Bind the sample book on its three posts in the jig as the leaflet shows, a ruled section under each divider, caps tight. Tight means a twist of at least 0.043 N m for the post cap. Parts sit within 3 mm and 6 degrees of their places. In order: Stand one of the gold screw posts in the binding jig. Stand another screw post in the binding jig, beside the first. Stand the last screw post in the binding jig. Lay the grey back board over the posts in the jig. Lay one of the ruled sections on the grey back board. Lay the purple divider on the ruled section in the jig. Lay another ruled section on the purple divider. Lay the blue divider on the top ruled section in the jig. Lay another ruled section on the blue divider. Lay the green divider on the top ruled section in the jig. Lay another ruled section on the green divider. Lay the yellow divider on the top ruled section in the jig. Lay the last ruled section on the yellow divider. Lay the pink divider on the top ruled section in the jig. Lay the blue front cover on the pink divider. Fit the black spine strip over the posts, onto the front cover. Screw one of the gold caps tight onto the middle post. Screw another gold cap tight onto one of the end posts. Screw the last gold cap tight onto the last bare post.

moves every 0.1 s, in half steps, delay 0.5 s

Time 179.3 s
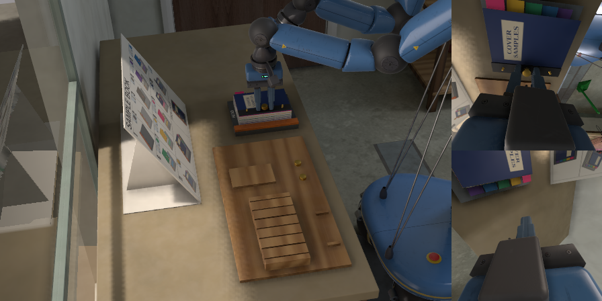C539 R504744656437576486424436490000e613727682 L508753613500600500599500516025e586703594

L500500500500384500500
L500498500500386500500
L502498501500386500500
L502498501500384500500
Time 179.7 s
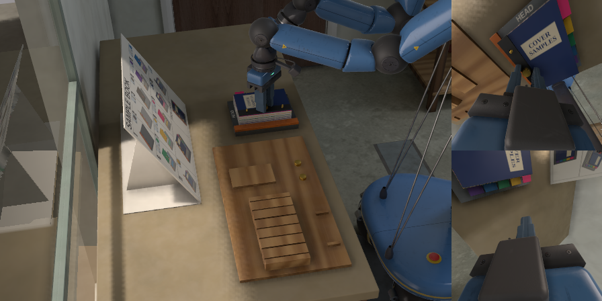C539 R504744656437576486424436490000e613727682 L508753613500600500550500586025e586703594

L500500500500384500500
L500500500500386500500
L501500498500386500500
L501500498500386500500
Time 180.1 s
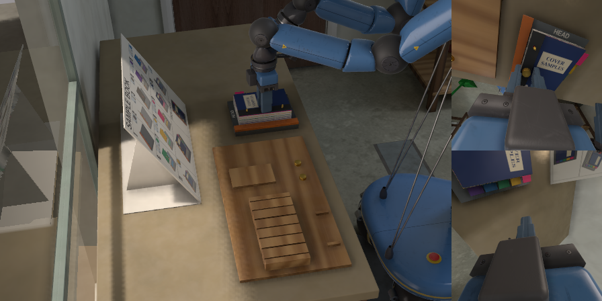C539 R504744656437576486424436490000e613727682 L508753613500600500465500594025e586703594

L500500500500384500500
L500498500500384500500
L500498500500386500500
L500500500500394500475
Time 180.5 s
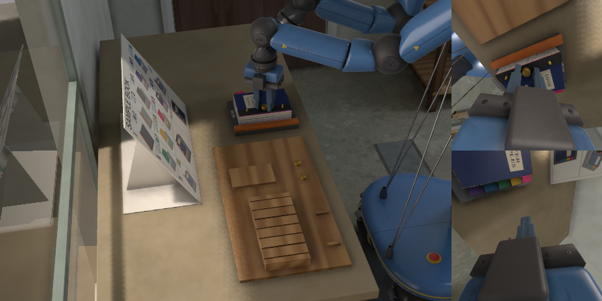C539 R504744656437576486424436490000e613727682 L508753613500600500405500532025e586703594

L502500501500434500500
L502500501500476500500
hold
L500500500
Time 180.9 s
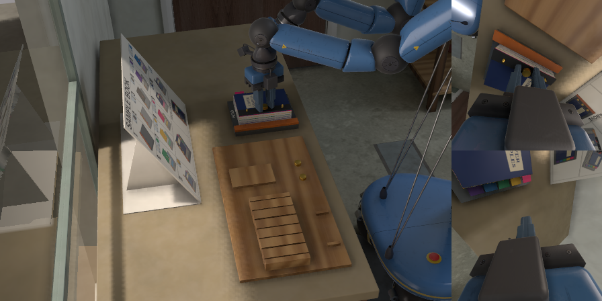C539 R504744656437576486424436490000e613727682 L508753612500600500415500447025e586703594

hold
L500500500500508500500
L500504500500550500500
L500506500500594500500
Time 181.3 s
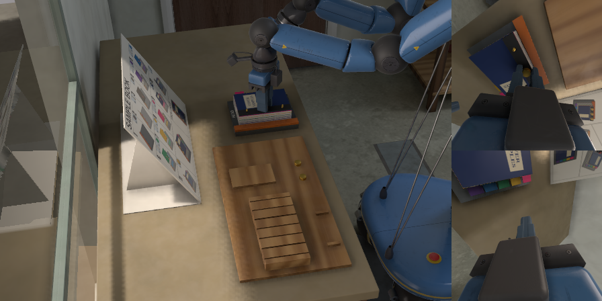C539 R504744656437576486424436490000e613727682 L508753612500600500453500412017e586703594

L500508500500612500500
L502508501500616500500
L502508501500616500500
L500508500500616500500
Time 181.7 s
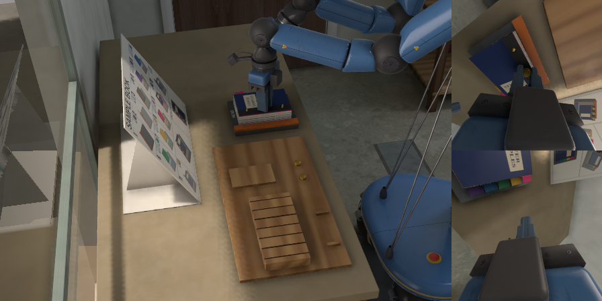C539 R504744656437576486424436490000e613727682 L508753612500600500446500416016e586703594

L502508501501616498500
L502506501501616498500
L502506499501618498500
L502506499501616498500
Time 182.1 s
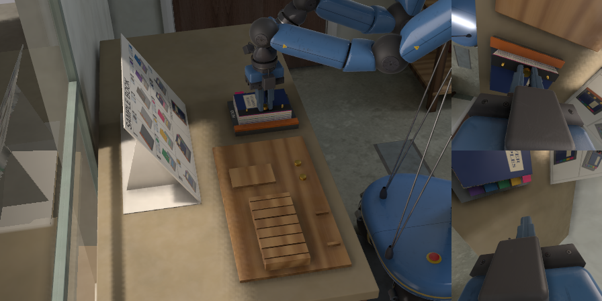C539 R504744656437576486424436490000e613727682 L508753612500600500401500484016e586703594

L502506501500616500500
L502506501500618500500
L502506499501616498500
L501506498501616498500
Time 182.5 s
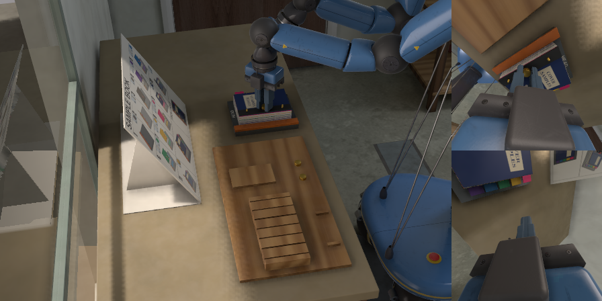C539 R504744656437576486424436490000e613727682 L508753612500600500425500566016e586703595

L502506501498616499500
L502506501498616499500
L502506499500616500500
L501506498501618498500
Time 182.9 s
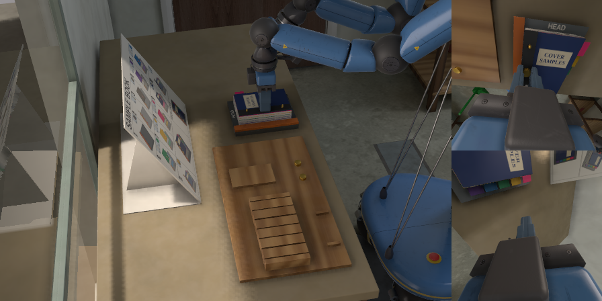C539 R504744656437576486424436490000e613727682 L508753613499600500504500600016e586704594

L501506498501616498500
L502506499500616500500
L502506499500616500500
L501506498500616500500
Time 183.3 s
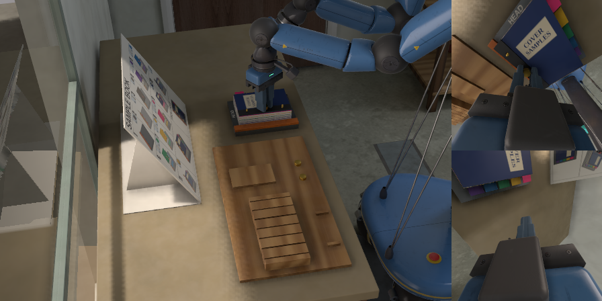C539 R504744656437576486424436490000e613727682 L508754613500600500580500560016e586703595

L501506498500616500500
L501506498500616500500
L500504500498616499500
L500504500500608500510
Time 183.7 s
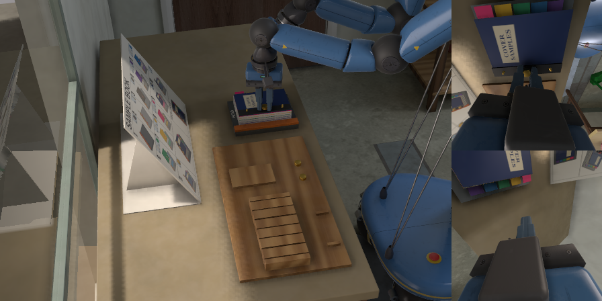C539 R504744656437576486424436490000e613727682 L508754613500600500597500476016e586703594

L501504498500568500509
L501504498500524500500
hold
hold
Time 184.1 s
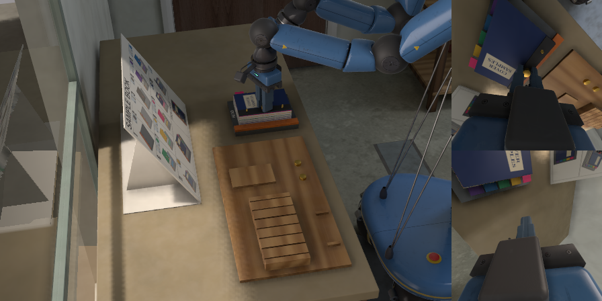C539 R504744656437576486424436490000e613727682 L508754613500600500543500410016e586703594

hold
hold
hold
L502496501500452500500
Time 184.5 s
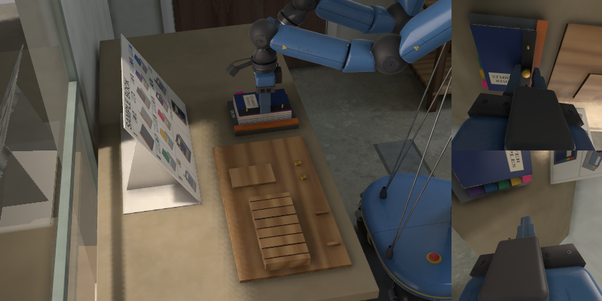C539 R504744656437576486424436489000e613727682 L508754612501600500503500400026e586703594

L501494502500402500500
L499496502499386502500
L500498500500384500500
L502500501500384500500
L500498500500386500500
L500500500500386500500
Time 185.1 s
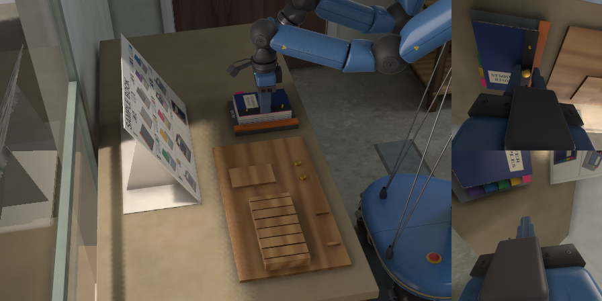C539 R504744656437576486424436490000e613727682 L508754612500600500518500402025e586703594

L501500498500384500500
L500500500500384500500
L500498500500384500500
L500498500500386500500
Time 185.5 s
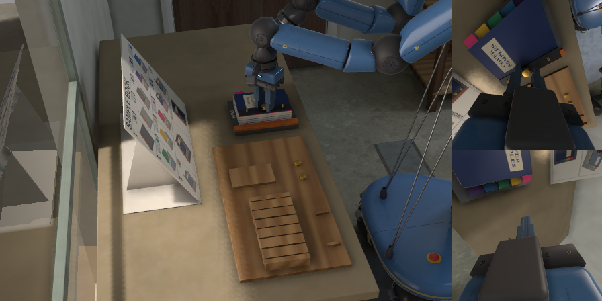C539 R504744656437576486424436490000e613727682 L508753613500600500588500452025e586704594

L500500500500386500500
L502500501500384500500
L502500501500386500500
L500500500500386500500
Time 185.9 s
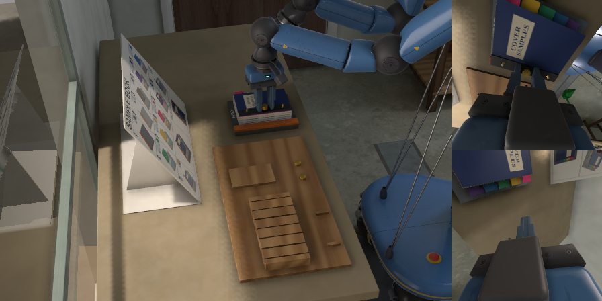C539 R504744656437576486424436490000e613727682 L508753612500600500593500537025e586704594

L500498500500384500500
L500498500502384501500
L500500500502386501500
L501500498500386500500
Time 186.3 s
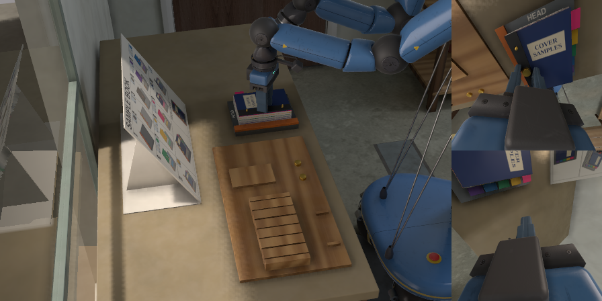C539 R504744656437576486424436490000e613727682 L508753613500600500530500596025e586703595

L500498500500384500500
L500498500500384500500
L500500500500386500500
L502500501500386500500
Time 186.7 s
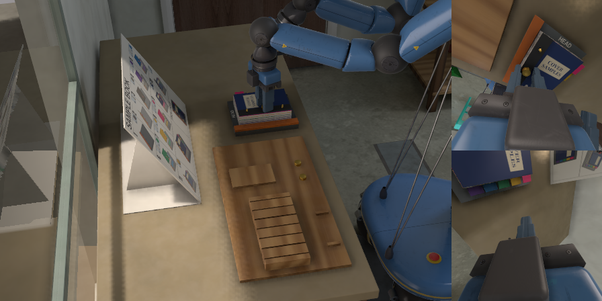C539 R504744656437576486424436490000e613727682 L508753613500600500445500583025e586703595

L502500501500384500500
L500500500500384500500
L500500500500394500475
L500498500500434500500
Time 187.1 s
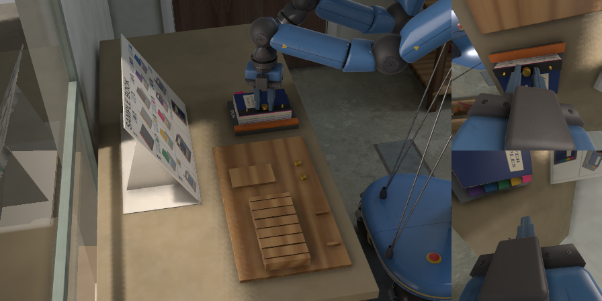C539 R504744656437576486424436490000e613727682 L508753612500600500400500510025e586703594

hold
hold
L500500500500500500500
hold
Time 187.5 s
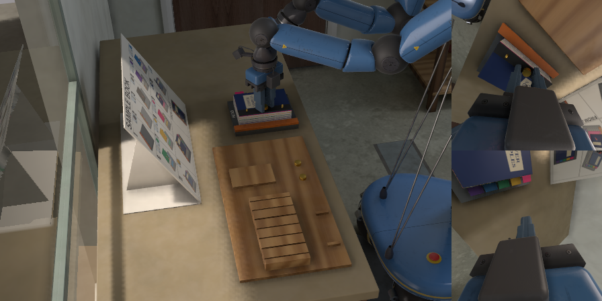C539 R504744656437576486424436490000e613727682 L508753612500600500429500429025e586703594

L500500500500508500500
L502504501500550500500
L502508501500592500500
L502508501500610500500
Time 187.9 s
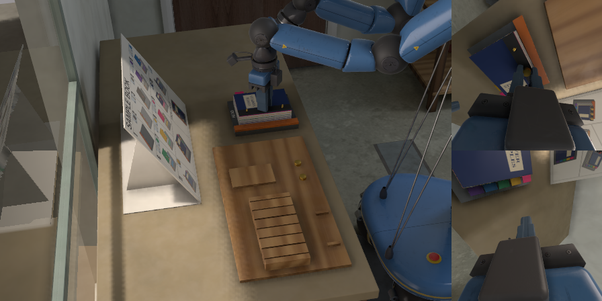C539 R504744656437576486424436490000e613727682 L508753612500600500453500412016e586703594

L502508501500616500500
L502508501500616500500
L500508500501616498500
L501508498501616498500
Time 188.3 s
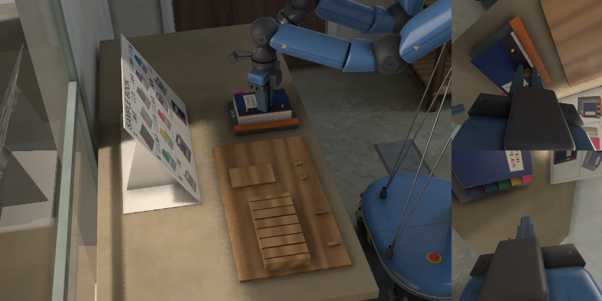C539 R504744656437576486424436490000e613727682 L508753612500600500439500421016e586703594

L502508499500616500500
L502508501500616500500
L502508501498616499500
L502508501501618498500
